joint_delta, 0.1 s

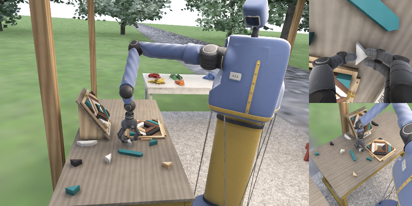R joints 58 93 -93 119 -58 -15 154, 392 -633 869, 0 0 -100, 74 -68 0, 19, tips 0 -21 159, 15 20 160, -15 20 160. Torso joints 859. Base. Camera 1479 120 1659, -83 -44 -35, -49 87 6

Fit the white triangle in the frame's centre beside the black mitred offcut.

R499500500500501499500495t500500500i500496500m500497500
